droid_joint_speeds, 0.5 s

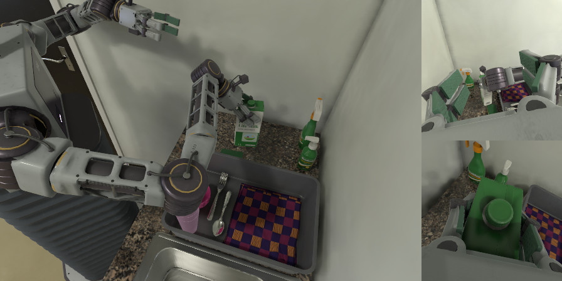R joints 74 36 -78 99 -149 95 89, 704 -190 249, 62 -37 -69, -53 -85 -1, 59. L joints 64 57 -47 139 55 -41 -125, 493 12 521, 61 -78 -14, -72 -62 29, 97. Torso joints 498. Camera 260 -733 893, 30 58 -76, 89 -45 0

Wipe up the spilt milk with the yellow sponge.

[0.40, 0.15, -0.20, -0.04, 0.36, 0.28, 0.29, 0.56, -0.05, -0.26, -0.37, -0.38, -0.02, 0.08, -0.42, 0.24, 0.000]
